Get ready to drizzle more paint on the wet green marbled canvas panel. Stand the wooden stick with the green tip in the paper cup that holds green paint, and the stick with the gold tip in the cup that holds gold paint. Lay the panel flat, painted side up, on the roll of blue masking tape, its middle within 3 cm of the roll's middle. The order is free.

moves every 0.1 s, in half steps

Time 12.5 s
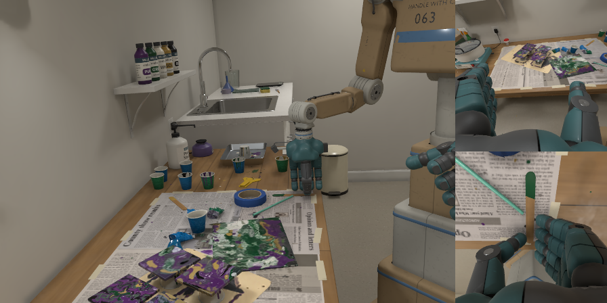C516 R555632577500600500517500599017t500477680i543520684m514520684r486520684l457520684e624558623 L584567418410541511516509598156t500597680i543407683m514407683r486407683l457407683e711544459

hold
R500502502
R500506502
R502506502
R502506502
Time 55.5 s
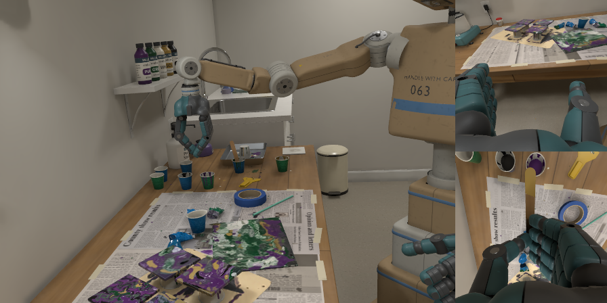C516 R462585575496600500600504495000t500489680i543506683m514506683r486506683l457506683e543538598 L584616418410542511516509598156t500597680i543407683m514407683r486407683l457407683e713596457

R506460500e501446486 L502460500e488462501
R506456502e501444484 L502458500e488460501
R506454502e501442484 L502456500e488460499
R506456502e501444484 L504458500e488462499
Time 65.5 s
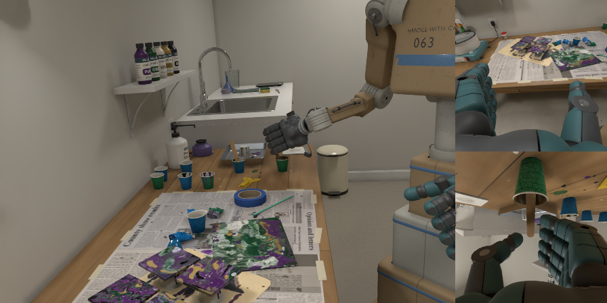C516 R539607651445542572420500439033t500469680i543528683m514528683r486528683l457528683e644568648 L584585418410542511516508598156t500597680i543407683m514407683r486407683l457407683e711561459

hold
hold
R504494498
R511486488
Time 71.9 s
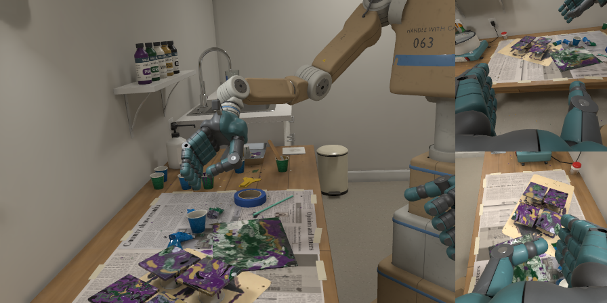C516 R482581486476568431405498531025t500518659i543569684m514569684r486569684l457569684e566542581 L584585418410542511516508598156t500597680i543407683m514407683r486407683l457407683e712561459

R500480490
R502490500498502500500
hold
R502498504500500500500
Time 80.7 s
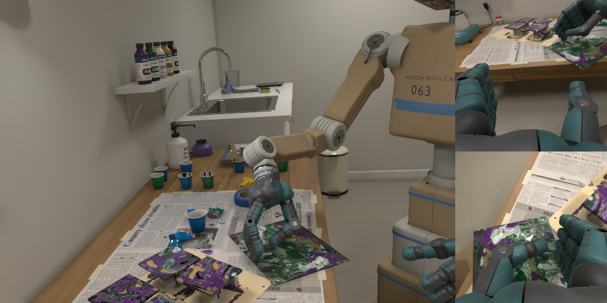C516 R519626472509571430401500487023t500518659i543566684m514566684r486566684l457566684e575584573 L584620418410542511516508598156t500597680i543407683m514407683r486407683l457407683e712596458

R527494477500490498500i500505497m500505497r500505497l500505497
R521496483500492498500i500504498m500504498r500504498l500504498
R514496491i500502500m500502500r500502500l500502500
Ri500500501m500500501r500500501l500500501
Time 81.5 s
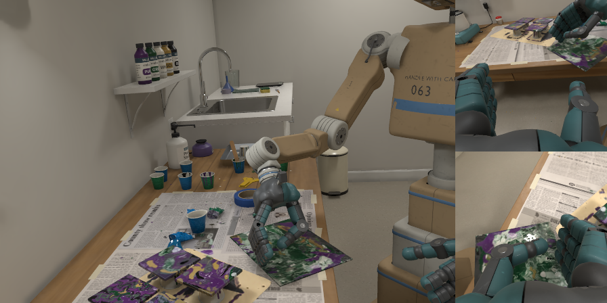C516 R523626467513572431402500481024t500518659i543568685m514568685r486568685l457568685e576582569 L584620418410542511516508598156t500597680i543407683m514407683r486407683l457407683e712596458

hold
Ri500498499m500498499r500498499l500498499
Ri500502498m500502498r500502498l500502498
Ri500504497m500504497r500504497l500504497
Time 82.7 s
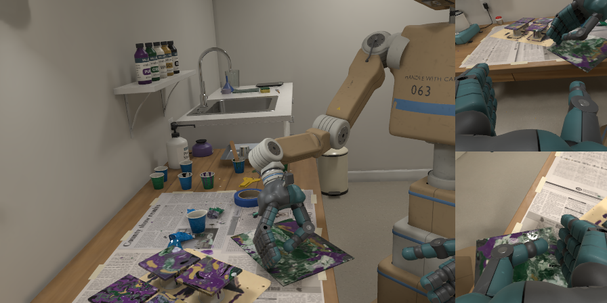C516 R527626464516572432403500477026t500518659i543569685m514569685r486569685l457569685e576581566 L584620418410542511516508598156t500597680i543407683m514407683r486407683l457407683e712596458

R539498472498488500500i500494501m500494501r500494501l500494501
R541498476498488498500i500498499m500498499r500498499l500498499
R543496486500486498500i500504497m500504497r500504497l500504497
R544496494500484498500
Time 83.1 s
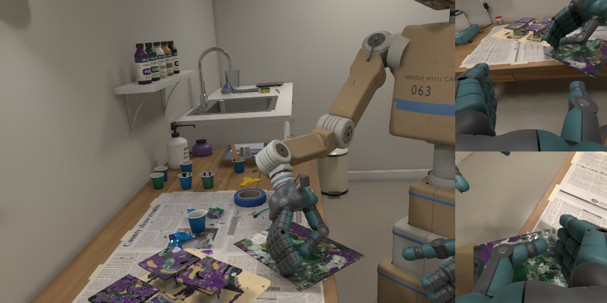C516 R535626458522572434405500468023t500518659i543567684m514567684r486567684l457567684e578580562 L584620418410542511516508598156t500597680i543407683m514407683r486407683l457407683e712596458

R542496500500486498500i500505497m500505497r500505497l500505497
R536494506498490498500i500504498m500504498r500504498l500504498
R530496507498492500500i500502500m500502500r500502500l500502500
R522498507500494500500i500499502m500499502r500499502l500499502
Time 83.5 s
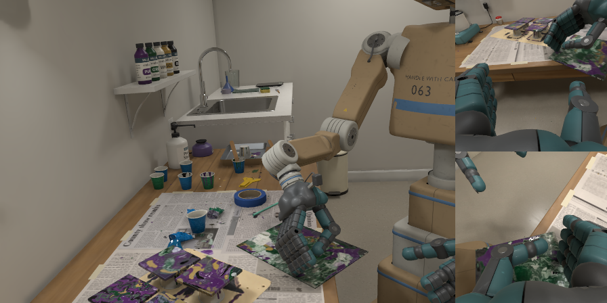C516 R544626458528572436409500459029t500518659i543572682m514572682r486572682l457572682e582582561 L584620418410542511516508598156t500597680i543407683m514407683r486407683l457407683e712596458

R512496505i500496503m500496503r500496503l500496503
Ri500496503m500496503r500496503l500496503
R502496502i500494503m500494503r500494503l500494503
Ri500494501m500494501r500494501l500494501
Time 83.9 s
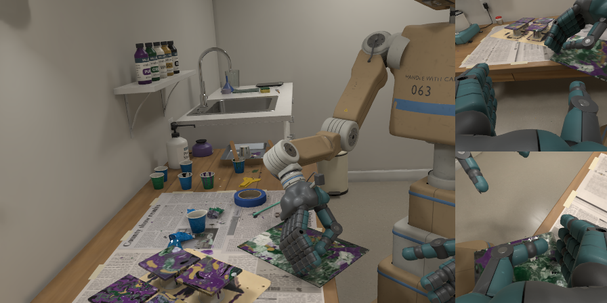C516 R544626458529572437409500459024t500518659i543568685m514568685r486568685l457568685e582583561 L584620418410542511516508598156t500597680i543407683m514407683r486407683l457407683e712596458

Ri500495500m500495500r500495500l500495500
Ri500502498m500502498r500502498l500502498
Ri500504497m500504497r500504497l500504497
hold
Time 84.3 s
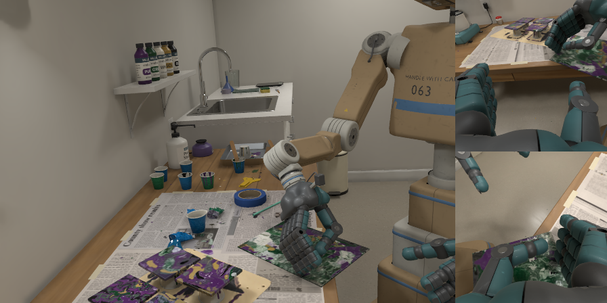C516 R544626458529572437409500459023t500518659i543567684m514567684r486567684l457567684e582583561 L584620418410542511516508598156t500597680i543407683m514407683r486407683l457407683e712596458

Ri500505497m500505497r500505497l500505497
R502496506i500505499m500505499r500505499l500505499
R511496515498498500500i500503500m500503500r500503500l500503500
R521496523498496500500i500499502m500499502r500499502l500499502
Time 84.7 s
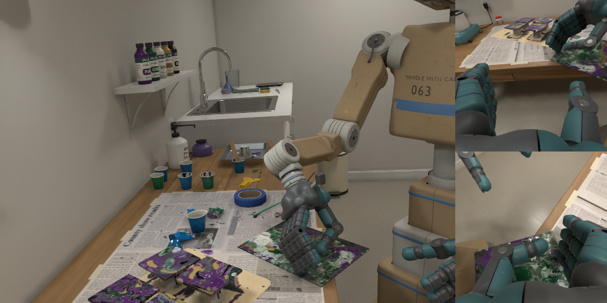C516 R545626459529572437409500458029t500518659i543572682m514572682r486572682l457572682e583584562 L584620418410542511516508598156t500597680i543407683m514407683r486407683l457407683e712596458

R530496533498492498500i500497502m500497502r500497502l500497502
R538496540498490498500i500494502m500494502r500494502l500494502
R542498544498488498500i500494501m500494501r500494501l500494501
R542498544498488498500
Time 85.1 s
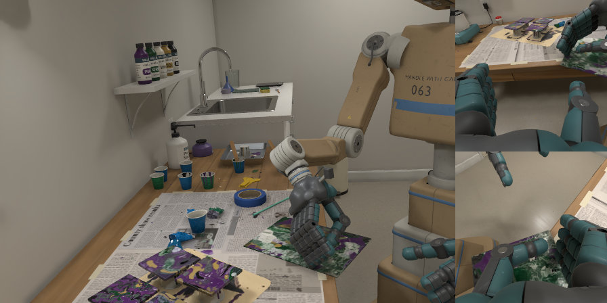C516 R554626468534571438413499451023t500518659i543567684m514567684r486567684l457567684e588591568 L584620418410542511516508598156t500597680i543407683m514407683r486407683l457407683e712596458

R542498544498488498500
R540498542500488498500i500500499m500500499r500500499l500500499
R534498536500490496500i500503499m500503499r500503499l500503499
R529498531498492496500i500505499m500505499r500505499l500505499
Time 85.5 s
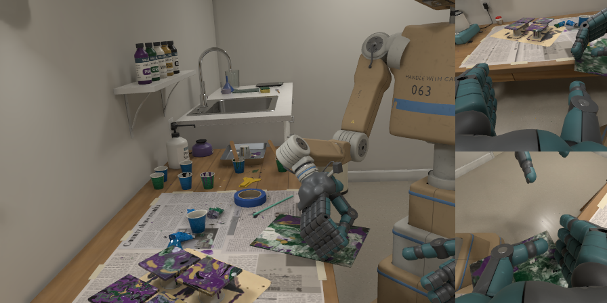C516 R562626476539570440416500445024t500518659i543568683m514568683r486568683l457568683e594596573 L584620418410542511516508598156t500597680i543407683m514407683r486407683l457407683e712596458

R523498527498492498500i500506499m500506499r500506499l500506499
R519498521i500505500m500505500r500505500l500505500
R512498511i500502501m500502501r500502501l500502501
Ri500498502m500498502r500498502l500497502
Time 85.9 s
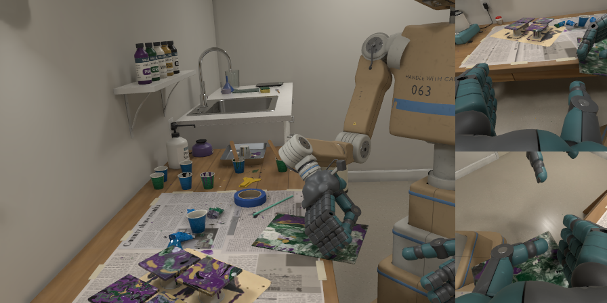C516 R565627479541569441418499443030t500518659i543573683m514573683r486573683l457573683e597599575 L584620418410542511516508598156t500597680i543407683m514407683r486407683l457407683e712596458

Ri500493502m500493502r500493502l500493502
R500498504i500490501m500490501r500490501l500490501
hold
Ri500496499m500496499r500496499l500496499
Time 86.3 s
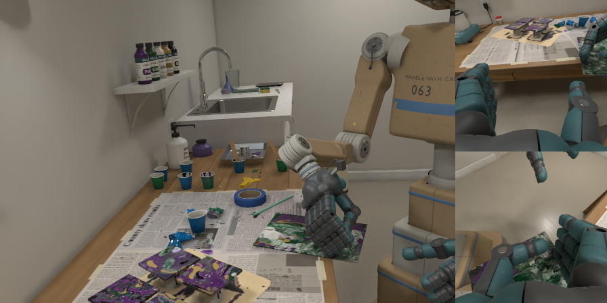C516 R565627479541569441418499443021t500518659i543565685m514565685r486565685l457565685e596599575 L584620418410542511516508598156t500597680i543407683m514407683r486407683l457407683e712596458

Ri500501498m500501498r500501498l500501498
Ri500506498m500506498r500506498l500506498
Ri500508498m500508498r500508498l500508498
Ri500510498m500510498r500510498l500510498
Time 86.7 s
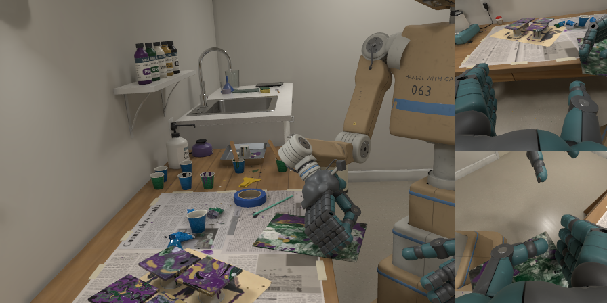C516 R565627479541569441418500443026t500518659i543570682m514570682r486570682l457570682e596599575 L584620418410542511516508598156t500597680i543407683m514407683r486407683l457407683e712596458

Ri500508499m500508499r500508499l500508499
Ri500503501m500503501r500503501l500503501
R500490502i500496503m500496503r500496503l500496503
R500480500i500494503m500494503r500494503l500494503
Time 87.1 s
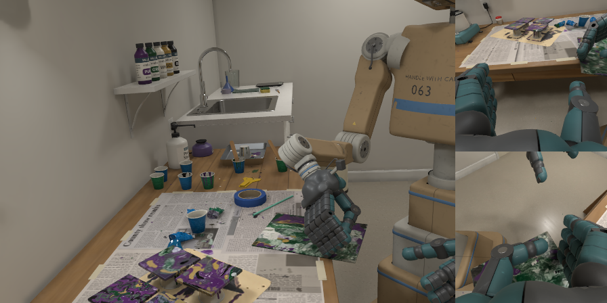C516 R565626479541569441418500443029t500518659i543573684m514573684r486573684l457573684e596599575 L584620418410542511516508598156t500597680i543407683m514407683r486407683l457407683e712596458

R500468496i500491502m500491502r500491502l500491502
R498456496i500496500m500496500r500496500l500496500
R498456498i500499499m500499499r500499499l500499499
R498468500
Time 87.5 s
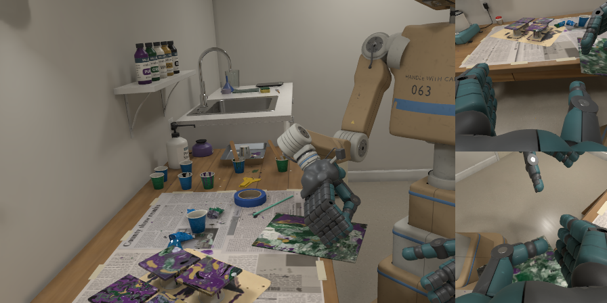C516 R565618478541569441418500443024t500518659i543568684m514568684r486568684l457568684e594597574 L584620418410542511516508598156t500597680i543407683m514407683r486407683l457407683e712596458

R500482500
hold
hold
hold
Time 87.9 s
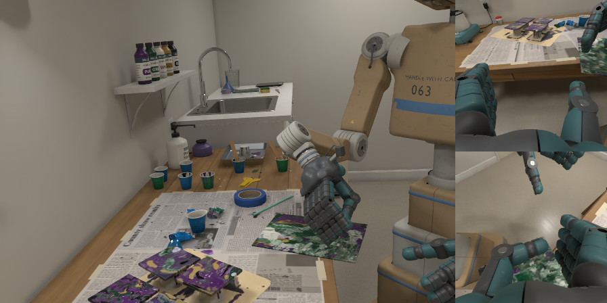C516 R565617478541569441418500443025t500518659i543568684m514568684r486568684l457568684e593596573 L584620418410542511516508598156t500597680i543407683m514407683r486407683l457407683e712596458

hold
hold
R500498502
hold
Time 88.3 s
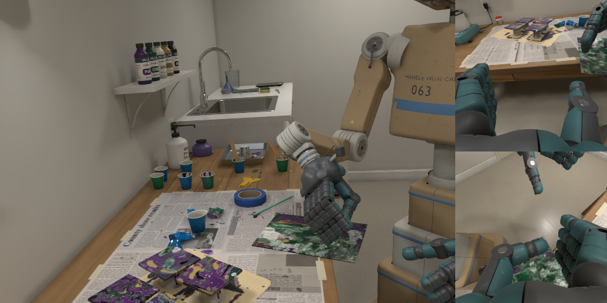C516 R565617478541569441418500443025t500518659i543568684m514568684r486568684l457568684e593596573 L584620418410542511516508598156t500597680i543407683m514407683r486407683l457407683e712596458

hold
hold
Rt500484512i500487501m500487501r500487501l500487501
hold
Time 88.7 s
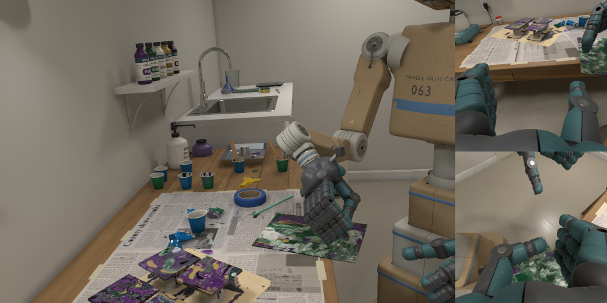C516 R565617478541569441418500443024t500513664i543562684m514562684r486562684l457562684e593596573 L584620418410542511516508598156t500597680i543407683m514407683r486407683l457407683e712596458

Rt500483512i500487501m500487501r500487501l500487501
Rt500482511i500487500m500487500r500487500l500487500
Rt500482510i500487500m500487500r500487500l500487500
Rt500481509i500487499m500487499r500487499l500487499
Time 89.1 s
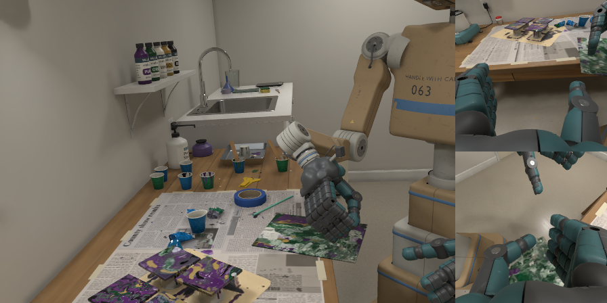C516 R565617478541569441418500443026t500496675i543548685m514548685r486548685l457548685e593596573 L584620418410542511516508598156t500597680i543407683m514407683r486407683l457407683e712596458

Rt500480508i500487499m500487499r500487499l500487499
Rt500482505i500488498m500488498r500488498l500488498
Rt500484504i500488498m500488498r500488498l500488498
Rt500485502i500488497m500488497r500488497l500488497
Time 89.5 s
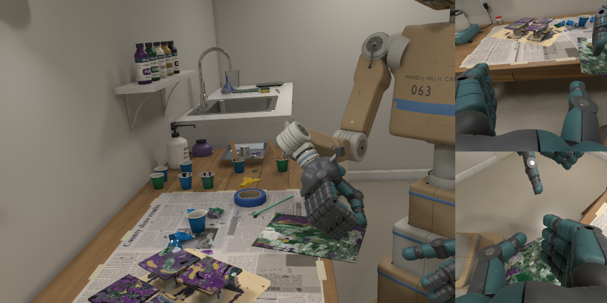C516 R565617478541569441418500443031t500477682i543534683m514534683r486534683l457534683e593596573 L584620418410542511516508598156t500597680i543407683m514407683r486407683l457407683e712596458

Rt500485501i500488497m500488497r500488497l500488497
Rt500486501i500488497m500488497r500488497l500488497
R500494502t500486500i500488496m500488496r500488496l500488496
R500474510496498504500t500486500i500488496m500488496r500488496l500488496
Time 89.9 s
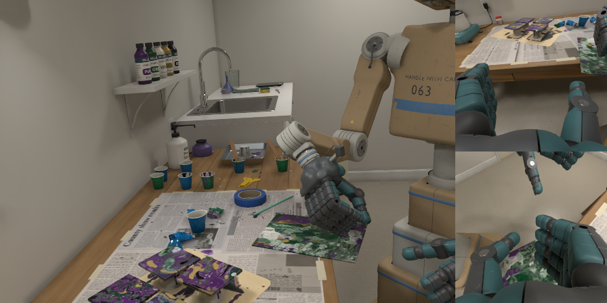C516 R564616478541569441418500443031t500460683i543517679m514517679r486517679l457517679e593596573 L584620418410542511516508598156t500597680i543407683m514407683r486407683l457407683e712596458

R497454522490496510500t500486499i500489495m500489495r500489495l500489495
R492444536477494519500t500486499i500489495m500489495r500489495l500489495
R492444548467492528500t500486499i500489495m500489495r500489495l500489495
R495454558464492536500t500486498i500489494m500489494r500489494l500489494
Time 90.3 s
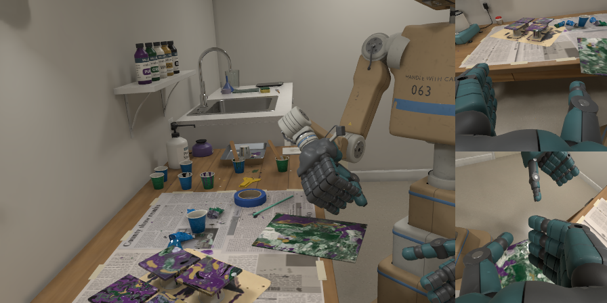C516 R563605486532564430423474441032t500446682i543504673m514504673r486504673l457504673e594600581 L584620418410542511516508598156t500597680i543407683m514407683r486407683l457407683e712596458

R497468566464492542500t500488498i500490494m500490494r500490494l500490494
R499486570468492545500i500490494m500490494r500490494l500490494
R501504574472494547500i500491494m500491494r500491494l500491494
R506522578474494549500i500491495m500491495r500491495l500491495
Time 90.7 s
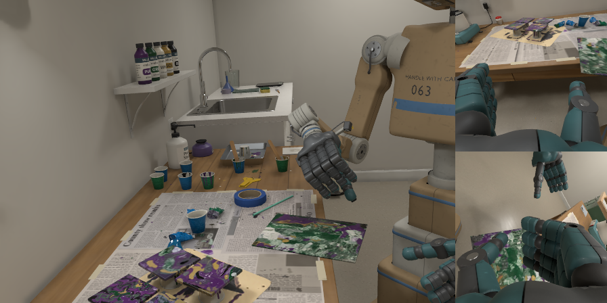C516 R563603501515555418443437447029t500437681i543492665m514492665r486492665l457492665e603608601 L584620418410542511516508598156t500597680i543407683m514407683r486407683l457407683e712596458

R510536579478496551500i500493496m500493496r500493496l500493496
R510550579484498549500i500495497m500495497r500495497l500495497
R512560577488498547500
R515566569492498544500
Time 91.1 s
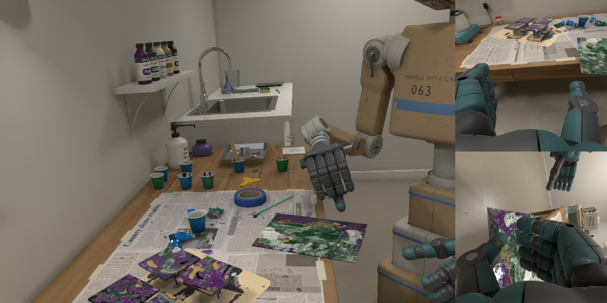C516 R565614518498548412472415455024t500436681i543486662m514486662r486486662l457486662e624611623 L584620418410542511516508598156t500597680i543407683m514407683r486407683l457407683e712596458

R515568561494500540500
R512564547497500532500
R510556537499500524500
R507544524499500514500
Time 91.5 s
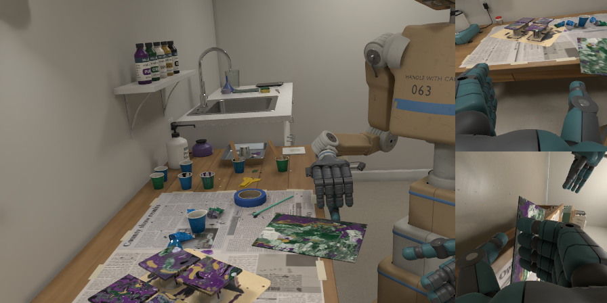C516 R567626526488544411490410457024t500436681i543486662m514486662r486486662l457486662e642609632 L584620418410542511516508598156t500597680i543407683m514407683r486407683l457407683e711596458

R505534518500500506500
R502516510500500502500
hold
hold
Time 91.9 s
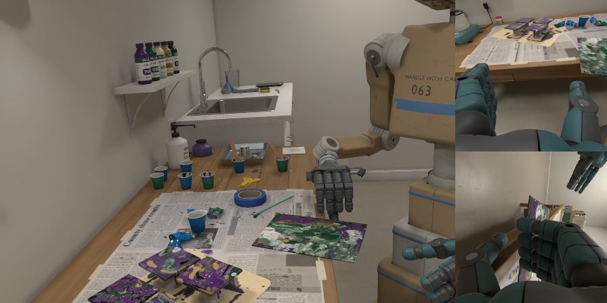C516 R568632528487544411493410457024t500436681i543486662m514486662r486486662l457486662e645608633 L584620418410542511516508598156t500597680i543407683m514407683r486407683l457407683e711596458

hold
R502498502
R502498496
R501498488
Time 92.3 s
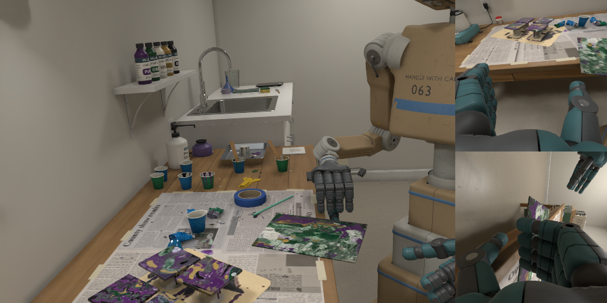C516 R568632527487544411493410457024t500436681i543486662m514486662r486486662l457486662e646608632 L584620418410542511516508598156t500597680i543407683m514407683r486407683l457407683e711596458

R499498476500500502500
R498498466
R496498458
R494496456
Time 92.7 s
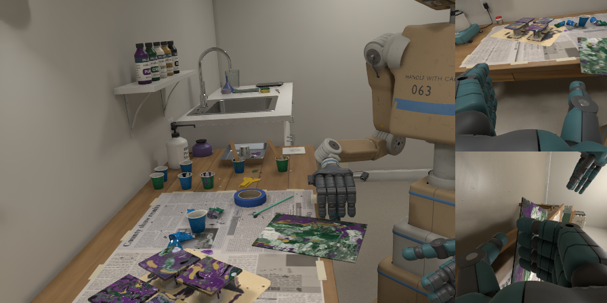C516 R567632519486544411494410457024t500436681i543486662m514486662r486486662l457486662e646611623 L584620418410542511516508598156t500597680i543407683m514407683r486407683l457407683e711596458

R496496462
R495496470
R497498478
R499496484
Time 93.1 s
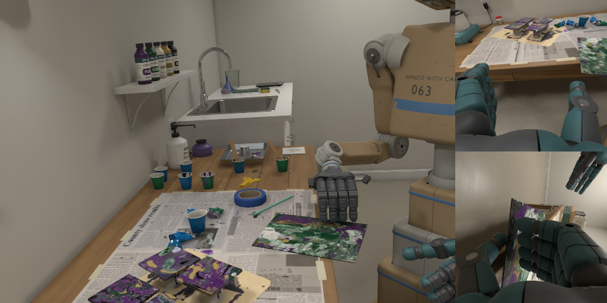C516 R566632512486544411494410456024t500436681i543486662m514486662r486486662l457486662e645612614 L584620418410542511516508598156t500597680i543407683m514407683r486407683l457407683e712596458

R500498492
hold
hold
hold
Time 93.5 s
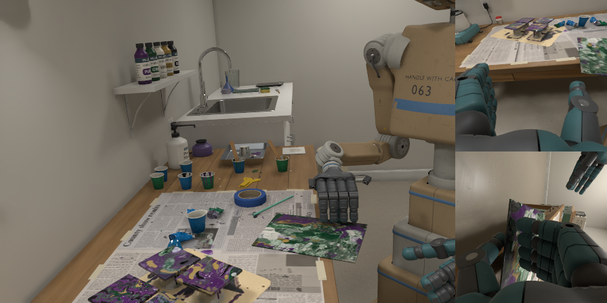C516 R566632511486544411494410456024t500436681i543486662m514486662r486486662l457486662e645612613 L584620418410542511516508598156t500597680i543407683m514407683r486407683l457407683e712596458

Rt500521500
Rt500516502
Rt500519500
Rt500517499
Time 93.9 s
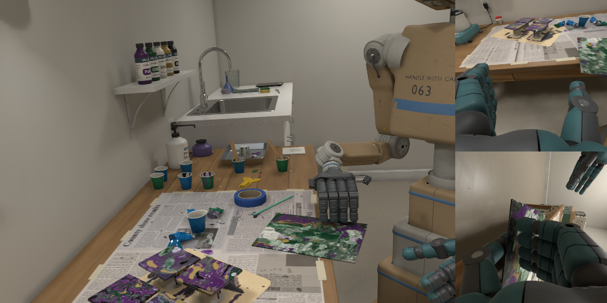C516 R566632511486544411494410456008t500452682i543486662m514486662r486486662l457486662e645612613 L584620418410542511516508598156t500597680i543407683m514407683r486407683l457407683e712596458

Rt500520497
Rt500520496
Rt500519496
Rt500516497
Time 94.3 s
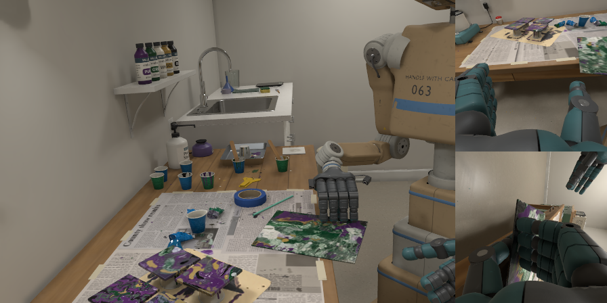C516 R566632511486544411493410456000t500467679i543487662m514487662r486487662l457487662e645612613 L584620418410542511516508598156t500597680i543407683m514407683r486407683l457407683e712596458

hold
hold
R500484502498500500500i500497498m500497498r500498498l500498498
R498470502494500502500i500496498m500496498r500496498l500496498
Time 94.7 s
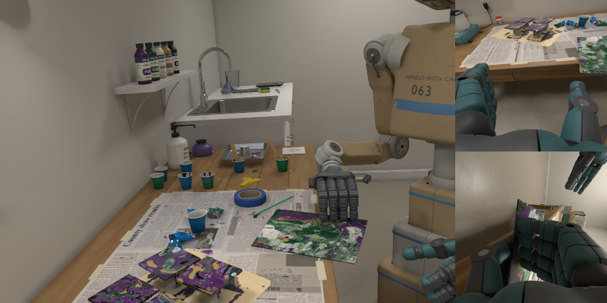C516 R566630511486543411493410457000t500468680i543487663m514487663r486487663l457487663e645612613 L584620418410542511516508598156t500597680i543407683m514407683r486407683l457407683e712596458

R498460504492500502500i500495497m500495497r500495497l500495497
R498456506490500502500
R496460510492500502500
R493466512
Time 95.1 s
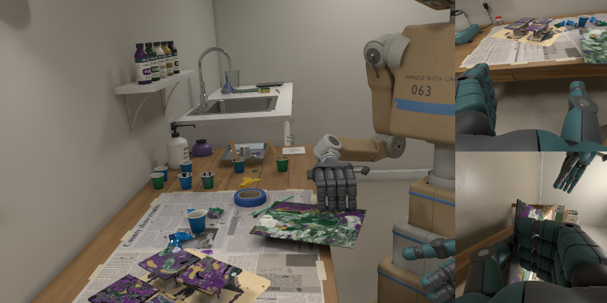C516 R565622512486538409493408462000t500467680i543486663m514486663r486486663l457486663e643612616 L584620418410542511516508598156t500597680i543407683m514407683r486407683l457407683e712596458

R493474512498500502500
R495480512
R498488508
R500494504
